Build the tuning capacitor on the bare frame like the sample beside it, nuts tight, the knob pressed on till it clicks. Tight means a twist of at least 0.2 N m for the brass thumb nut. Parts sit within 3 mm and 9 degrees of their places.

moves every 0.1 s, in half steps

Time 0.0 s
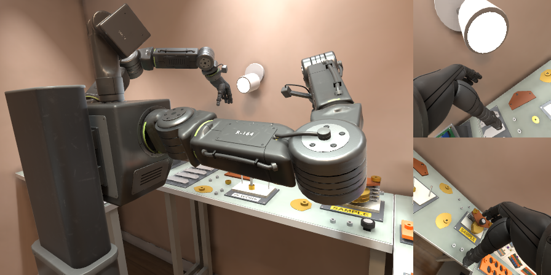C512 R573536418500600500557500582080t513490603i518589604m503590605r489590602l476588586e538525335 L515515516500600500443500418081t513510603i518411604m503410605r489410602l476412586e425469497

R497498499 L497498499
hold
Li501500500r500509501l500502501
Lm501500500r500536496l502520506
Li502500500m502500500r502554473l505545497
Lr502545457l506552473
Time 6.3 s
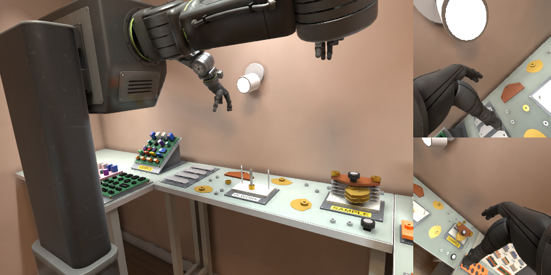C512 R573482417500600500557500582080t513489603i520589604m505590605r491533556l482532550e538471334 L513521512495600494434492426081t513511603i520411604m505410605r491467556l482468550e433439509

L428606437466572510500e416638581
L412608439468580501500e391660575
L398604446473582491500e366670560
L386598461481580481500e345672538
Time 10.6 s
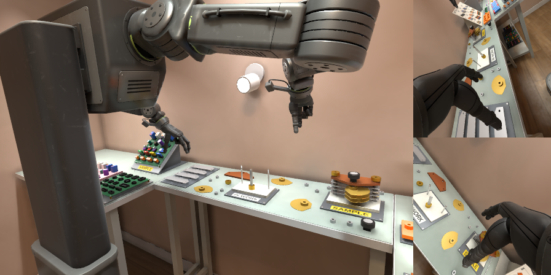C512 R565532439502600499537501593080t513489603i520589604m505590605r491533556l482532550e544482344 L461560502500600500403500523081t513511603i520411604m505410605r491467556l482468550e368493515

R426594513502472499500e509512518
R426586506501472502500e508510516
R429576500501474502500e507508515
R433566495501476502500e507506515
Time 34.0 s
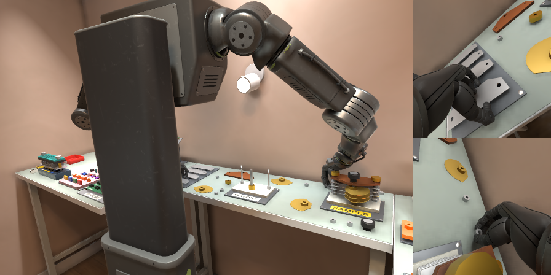C512 R609599476500600500485500599007t512529604i520549605m505549604r491534552l482533547e582517399 L461600519506600495439500421024t514486591i513436592m505463563r492466556l482467550e384514487

Lt500497499i501503499m500500498r500500498l500500498
Rt502507498m500497499r500500498l500500498 Lm500500497
Lt500495499i500505499r500500497
Li500505499m500500497l501500498
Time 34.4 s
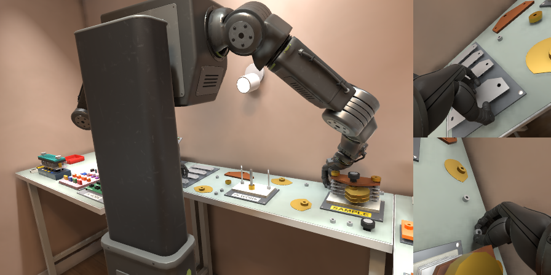C512 R609599476500600500485500599007t513528604i520549606m505549604r492533550l482533545e582517399 L461600519506600495439500421023t513485590i514437591m505463560r492466553l482467548e384514487

L499500498m500500497r500500498
Rt501508498r500501499l500501499 Lr500500498l501500498
hold
Ri499495498r500501499 L499496498
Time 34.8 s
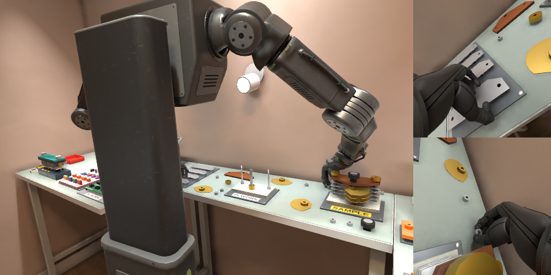C512 R609599476500600500485500599007t513529604i520549606m505549605r492534549l482534544e582517399 L461600519506600495439500421023t513485591i514437591m505463557r492466551l483467546e384514487

Rr500501499l500501499 L499490498
Rt501509497 L501474497
Rr500501499 L501452497m500500499r500499499l500499499
R499500498i499494498r500501499 L510430494
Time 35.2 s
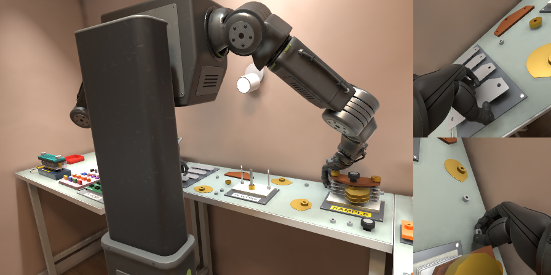C512 R609599476500600500485500599007t513529604i520549606m505549605r492535548l481535543e582517399 L461595519506600495439500421022t513485591i514437591m505463557r492466551l483467546e382512487

L523414488
L542410481
L562416471500498500500e515498521
L582430461
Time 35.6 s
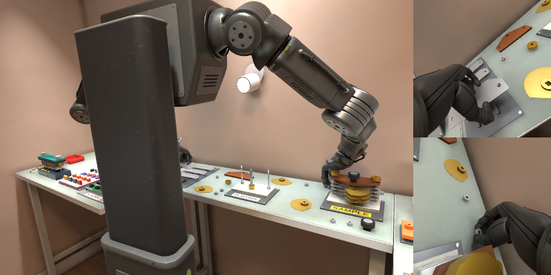C512 R609599476500600500485500599007t513529604i520548605m505549605r492536547l481535543e581517399 L468581516506600496439500421022t513485591i513437591m505463556r492465550l482466545e381509490

L602444453
L619458445
L632470439
L640480436e624584495
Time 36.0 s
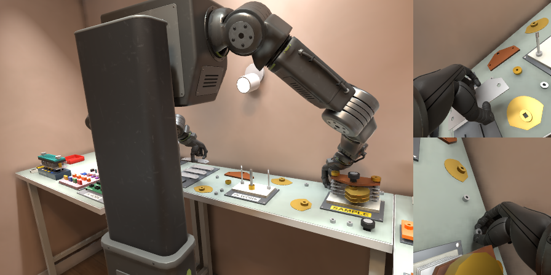C512 R609599476500600500485500599007t513529604i520548605m505549605r492536547l481535543e582517399 L488575507506600495440500420022t513485591i513437591m505463556r492465550l482466545e393519491

L643484434e637578492
Rt501509497 L646486435501498497500e645568487
Rt501510497 L645486433e650556479
L645486433e653544473
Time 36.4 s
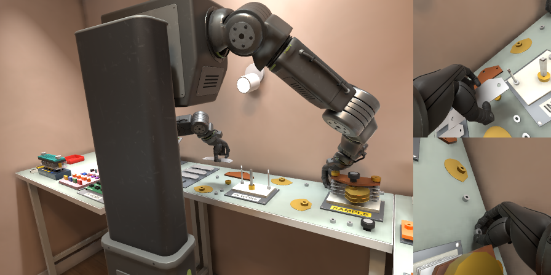C512 R609599476500600500485500599007t513529604i520548605m505549605r492536547l481535543e582518399 L512573496506600495440500420022t513485591i513437591m505463556r492465550l482466545e416531489

L645486433e653536458
L641488435e647538422
L635492437500500500500e639526413
L614502445
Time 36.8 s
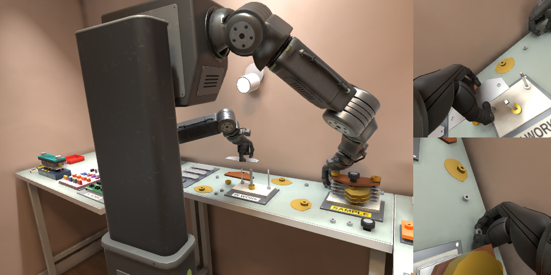C512 R609599476500600500485500599007t512529604i520548605m505549605r492536547l481535543e582517399 L536571486506600495440500420022t513485591i513437591m505463556r492465550l482466545e441537479

R497498499 L585512459
L551518475
L521514489
hold
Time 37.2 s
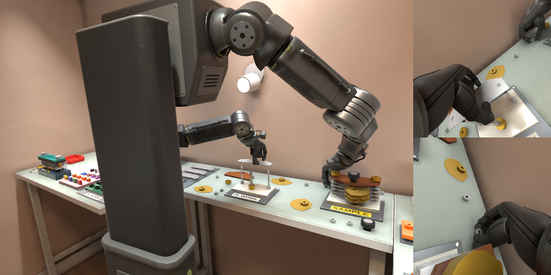C512 R609599476500600500485500599007t512529604i520548605m505549605r492536547l481535543e582517399 L545574482506600495440500420022t513485591i513437591m505463556r492465550l482466545e452537473

L499500498
hold
hold
L496504500498498497500
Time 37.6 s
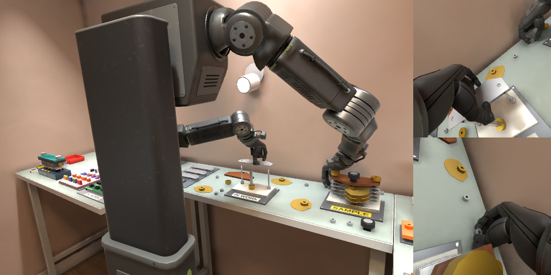C512 R609599476500600500485500599007t512529604i520548605m505549605r492536547l481535543e582517399 L545574482506600495440500420022t513485591i513437591m505463556r492465550l482466545e452537473

L492510503497496495500
L492514503497496495500
L494518501
L497518499
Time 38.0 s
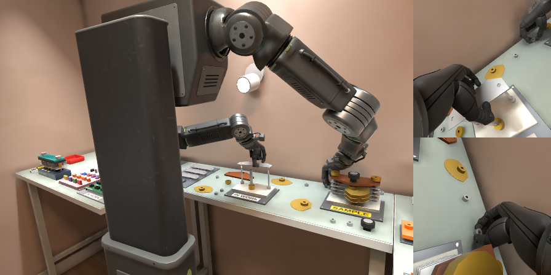C512 R609599476500600500485500599007t512529604i520548605m505549605r492536547l481535543e582517399 L544576482509599494442500419022t513485591i513437591m505463556r492465550l482466545e451537472

L497516499
L497514499
L497514499501500502500
L497516499502500503500
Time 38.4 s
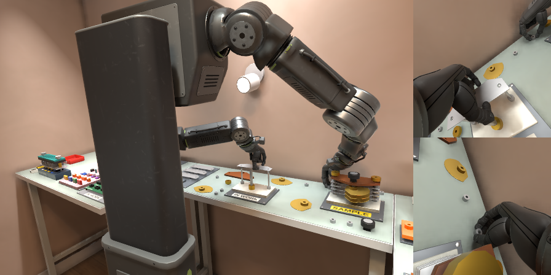C512 R609599476500600500485500599007t512529604i520548605m505549605r492536547l481535543e582517399 L544579482508599494442500419022t513485591i513437591m505463556r492465550l482466545e450537472

L497518499503500505500
L497522499
L497526499502500503500
L497532499
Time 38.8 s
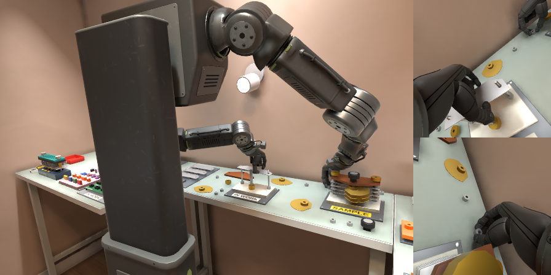C512 R609599476500600500485500599007t512529604i520548605m505549605r492536547l481535543e582517399 L544583482506600495442500419022t513485591i514437591m505463556r492465550l482466545e451537471

L497538499
L497544499
L497548499e506500499
L497548499502500499500e510496508
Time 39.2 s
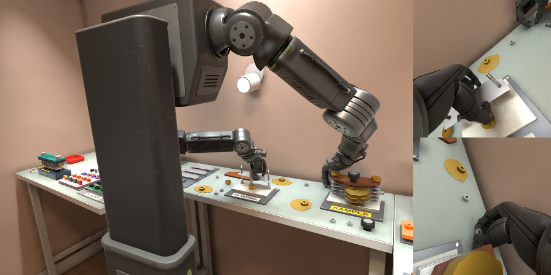C512 R609599476500600500485500599007t512529604i520548605m505549605r492536547l481535543e582517399 L544590482505600496442499419022t513485591i514437591m505463556r492465550l482466545e452538470

L497542499t501495499i501506498m500499498r500499498l500499499e511492517
L497530499t501494499i501507498m500500498e510492515
L498518501
L497508499m500500498r499499498l500500498
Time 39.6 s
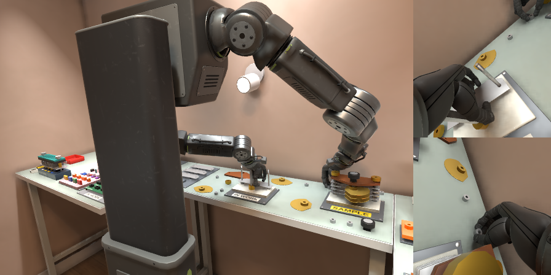C512 R609599476500600500485500599007t512529604i520548605m505549605r492536547l481535543e582517399 L544596482506600496442500419022t513485591i514437591m505463554r492465548l482465544e453537472

Lt501495499i501506499
L497500499i501505499m500499500r499500500l500500499
Lt500495499m500500502l500500501
hold
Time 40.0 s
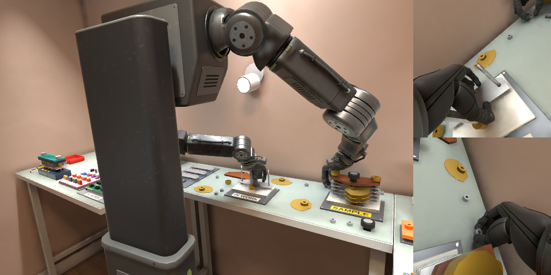C512 R609599476500600500485500599007t512529604i520548605m505549605r492536547l481535543e582517399 L544596482506600496442500419023t514485591i514437592m505462554r491464548l482465543e453537472

Lr500500501
hold
Rt503509497i499493497m500497499
hold
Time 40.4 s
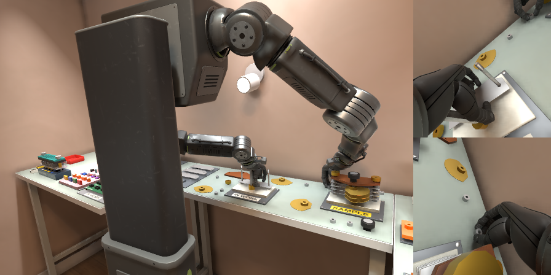C512 R609599476500600500485500599006t513529604i520548605m505549605r492536547l481535543e582517399 L544596482506600496442500419022t513485591i514437592m505463555r491464549l482465544e453537472

hold
hold
hold
hold
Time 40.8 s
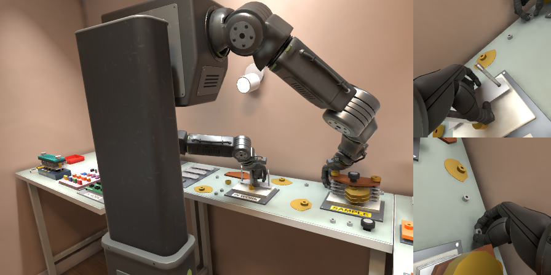C512 R609599476500600500485500599006t513529604i521548605m505548605r492536547l481535543e582517399 L544596482506600496442500419022t513485591i514437592m505463555r491464549l482465544e453537472

hold
hold
hold
hold
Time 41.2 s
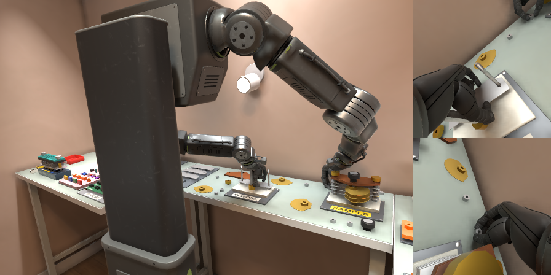C512 R609599476500600500485500599006t513529604i521548605m505548605r492536547l481535543e582517399 L544596482506600496442500419022t513485591i514437592m505463555r491464549l482465544e453537472

hold
hold
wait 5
Rt501510497i498494498
hold
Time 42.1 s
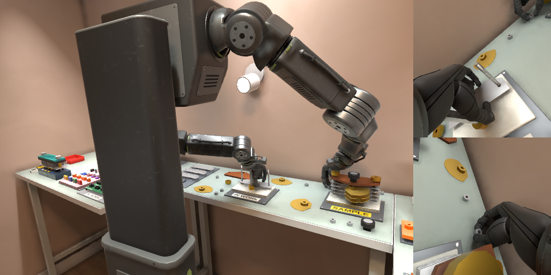C512 R609599476500600500485500599006t513529604i520548605m505549605r492536547l481535543e582517399 L544596482506600496442500419022t513485591i514437592m505463555r491464549l482465544e453537472

hold
hold
hold
hold
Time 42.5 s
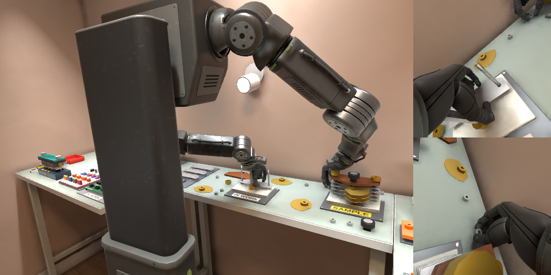C512 R609599476500600500485500599006t513529604i520548605m505549605r492536547l481535543e582517399 L544596482506600496442500419022t513485591i514437592m505463555r491464549l482465544e453537472

hold
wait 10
Lt500496499i500504499r500500501l500500501
Lt500499500i500501500r500500501l500500501
Lt500501500i500499500r500500499l500500499
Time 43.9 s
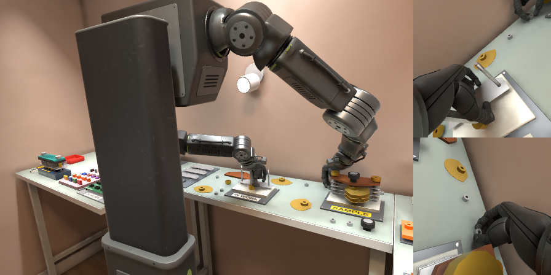C512 R609599476500600500485500599006t513529604i520548605m505549605r492536547l481535543e582517399 L544596482506600496442500419023t513485591i514437592m505463555r491464550l481465545e453537472

Lt500502500i500499500r500500499l500500499
Lt500503500i500498500
Lt499503500i500497500
Lt498504500i499496500
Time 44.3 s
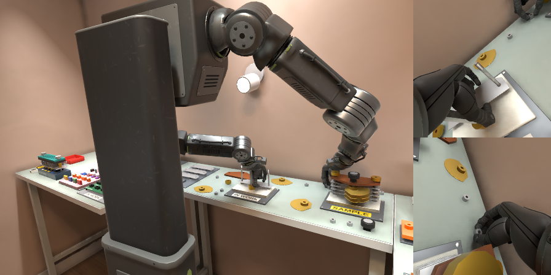C512 R609599476500600500485500599007t513529604i520548605m505549605r492536547l481535543e582517399 L544596482506600496442500419027t513488591i514434592m505463555r491465548l481465544e453537472

Lt499502500m500500502r500500502l500500501
Lt500501500i499498500m500501504r500502503l500500502
Lm500500505l501501504
Lm500500505r500501503l501501503
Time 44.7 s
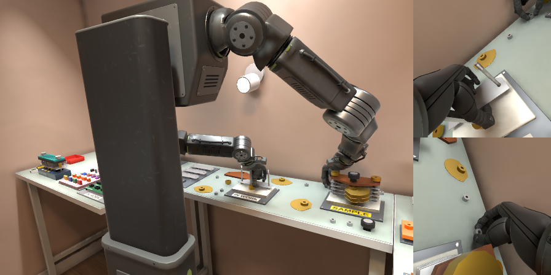C512 R609599476500600500485500599007t513529604i520548605m505549605r492536547l481535543e582517399 L544596482506600496442500419030t512490591i513432591m505463559r491466551l481466547e453537472

Lr501501503
R497496499 L497494499r500500502l500500501
R497484499 L497482499r500500502l500500501
R492468498 L497466499l500500501
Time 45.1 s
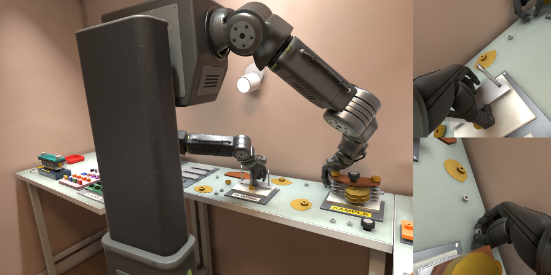C512 R609598476500600500485500599006t513529604i520549605m505549605r492536547l481535543e582517399 L544595482506600496442500419030t513490591i513432591m505463562r491467554l482466548e453537472

R469450500 L497440499
R441436499 L497416499r500500501l501500501
R405432498 L497404499
R377432499 L494404501e500492523
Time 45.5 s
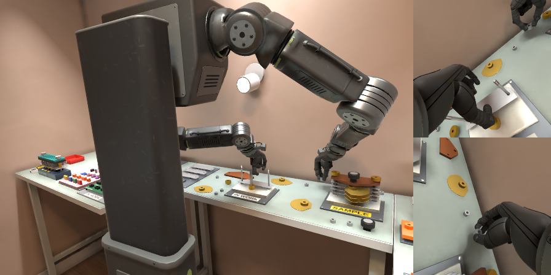C512 R599588476501600500485501599006t513529604i520549605m505549605r492536547l481535543e585512391 L544582482506600496442500419030t513490591i513432591m505463562r492467555l482466549e452536474

R358436499 L478426514l500501501
R352440501 L459452528501500502500t500499500i500501500
R349442500 L432486550
R352442501 L411510565502500503500
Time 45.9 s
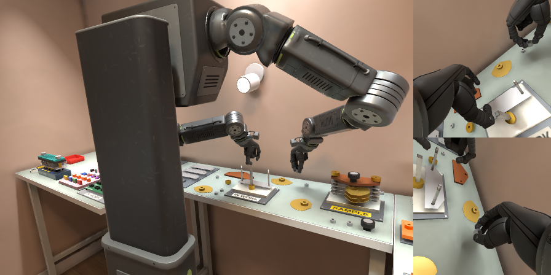C512 R576579476501600500485501599006t513529604i520549605m505549605r492536547l481535543e586509384 L537574488505600497442500419029t512489591i513433592m505463562r492467555l482467550e447536479

R357444502 L394528568
R368448500 L386536562502502503500e394492533
R393458498 L378540546502502503500e387488526
R422470499 L373542530503502505500e383484517
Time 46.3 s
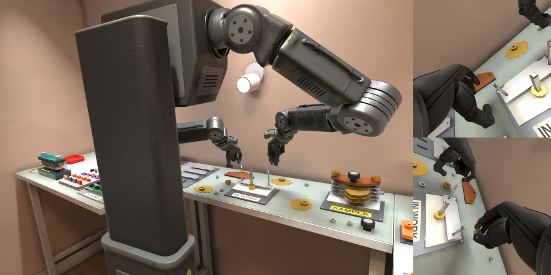C512 R555571476501600500485500599006t513529604i520549605m505549605r492536547l481535543e582514383 L519580497503600498441500419028t512489591i513433592m505463562r492467555l482467550e430535484

R452482499 L365544511503500505500e378484501
L363544496503500505500e379478491
L366544482e384476485
L376540476502502503500
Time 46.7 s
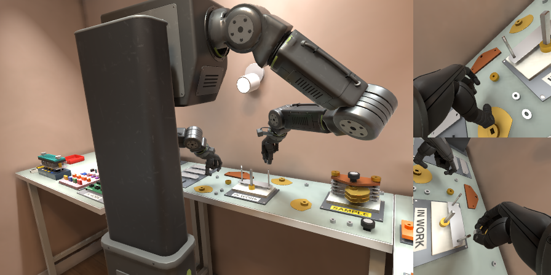C512 R551569476500600500485500599006t513529604i520549605m505549605r492536547l481535543e581516383 L497588497501600499441500419028t512489591i513433592m505463562r492467555l482467550e409532483

L400532475
L426522480
L457512487
hold
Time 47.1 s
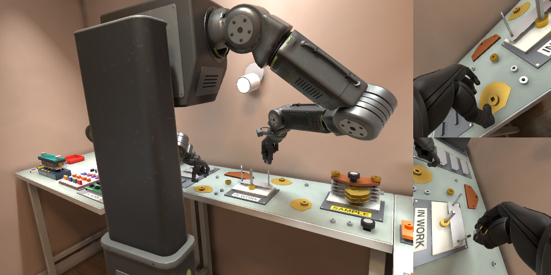C512 R551569476500600500485500599006t513529604i520549605m505549605r492536547l481535543e581516384 L485591494501600500440500420028t512489591i513433592m505463562r492467555l482467550e398528481

L493502497
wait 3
Li500499500
Lt501501503i500497504m500500504
Lt502507510i502490511m499497519
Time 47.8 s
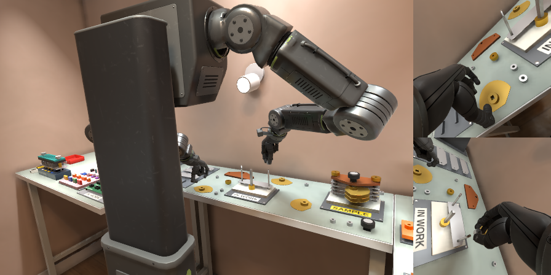C512 R551569476500600500485500599006t513529604i520549605m505549605r492536547l481535543e581516384 L485592494500600500440500420030t513490592i513430594m505463564r492467555l482467550e397528480

Lt501514512i504483512m499478536
Lt498518509i504483508m500456538
Lt499514504i505491503m501456524
Lm501468508
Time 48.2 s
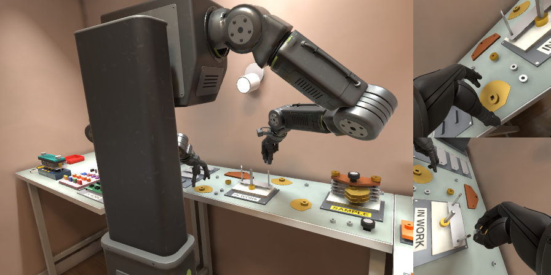C512 R551569476500600500485500599006t513529604i520549605m505549605r492536547l481535543e581516384 L485592494500600500440500420079t512509604i518412605m505422606r492467555l482467550e397528480

Li503499500m501483500
Lt500501500
hold
R499500498t500511497i498492498 Lt500494501i500503501m500503500
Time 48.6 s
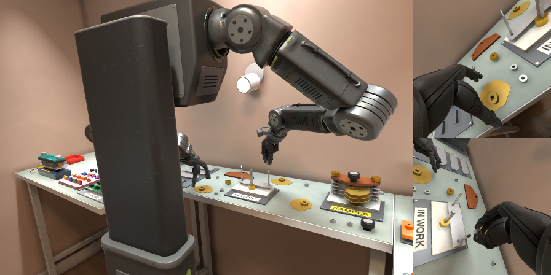C512 R551569476500600500485500599006t513529604i520549605m505549605r492536547l481535543e581516384 L485592494500600500440500420081t513510603i520411604m505410605r492467555l482467550e397528480

R496508498t501512496i498492497m500496499 L500502500t500488501i500509501m500509500
R495516496 Lt500488501i500512501m500512500
R493522497 L500502500i500511500m500512500
R496524498 Lt500496499i500510500m500512500
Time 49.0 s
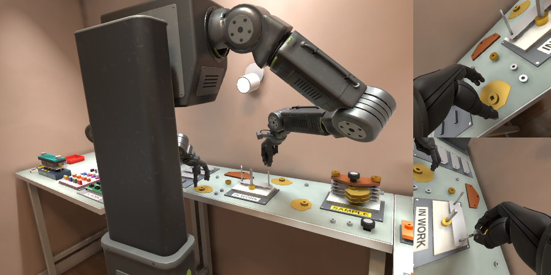C512 R551572476500600500485500599006t512530604i520548605m505549605r492536547l481535543e580517383 L485592494500600500440500420062t513497606i520423606m505422605r492467555l482467550e397528480

R499524498m500495498 Lt500496498i500511500m500512500
R499524498 Lt500492499i500510500m500510500
R499534498 Lt500490500i500504500m500505500
R497548499 Lt500495500i500503500m500503500
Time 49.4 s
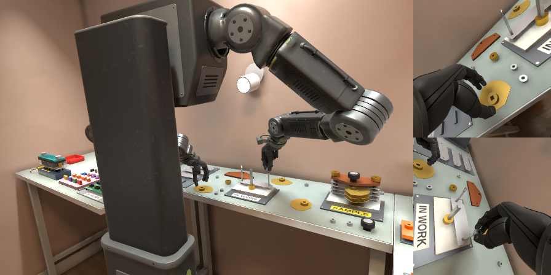C512 R551577476500600500485500599006t512530604i520548605m505549605r492536547l481535543e579519384 L485592494500600500440500420042t513489604i520434606m505435605r492467555l482467550e397528480

R497558499 Lt500496500
R499562498 Lt500499500i500503500m500502500
R499560498 Lt500494499i500505499m500504499r500499499l500500499
R499556498 L497502499t500499500i500501500m500501500r500499500l501500500
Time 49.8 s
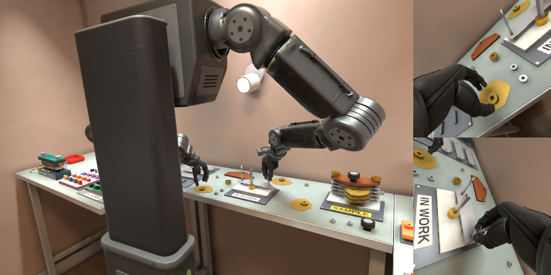C512 R551587476500600500485500599006t512529604i520548605m505549605r492536547l481535543e576522384 L485592494500600500440500420034t513485604i520438605m505438605r492466555l482467550e397528480

R499542498 L497508499t500499500i500499500m500499500
R499526498 L499516498r500500501
R499510498 L499522498
L499526498
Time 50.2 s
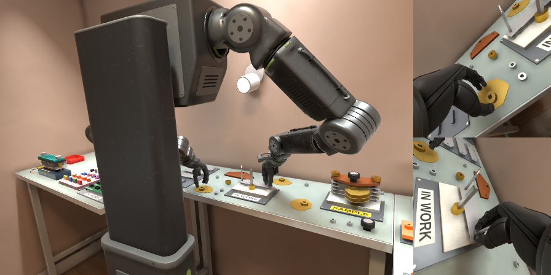C512 R551592476500600500485500599006t512529604i520548605m505549605r492536547l481535543e574524385 L485594494500600500440500420036t513485604i520436606m505436605r492466556l483467550e398529480

L499524498
L499520498t500497500i500503500m500503500
Rt503512496m499495497 L499514498t500495500i500506500m500505500
L499510498m500505500
